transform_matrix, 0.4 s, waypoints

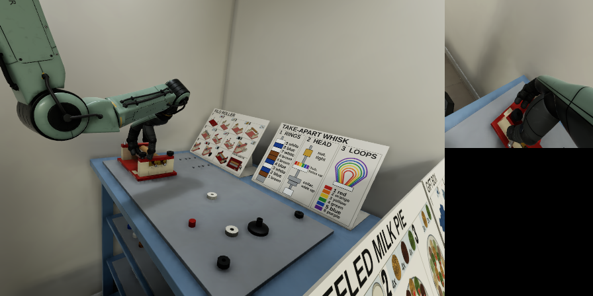R 462 210 115, 0 0 -100, -30 96 0, 52, tips 19 20 149, 31 91 150, 8 92 149, -13 50 76. Base. Camera 123 -541 370, 68 69 -25, 73 -68 13
matrix: -0.955 -0.295 0.001 0.462 -0.295 0.955 0.000 0.210 -0.001 0.000 -1.000 0.115; gripper: 0.052; thumb: 0.019 0.020 0.149; index: 0.031 0.091 0.150; middle: 0.008 0.092 0.149; ring: -0.013 0.050 0.076
base: 0.000 0.000 0.000

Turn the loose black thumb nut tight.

matrix: -0.955 -0.295 0.001 0.462 -0.295 0.955 0.000 0.212 -0.001 0.000 -1.000 0.115; gripper: 0.055; thumb: 0.019 0.019 0.149; index: 0.031 0.093 0.150; middle: 0.008 0.093 0.149; ring: -0.013 0.049 0.079
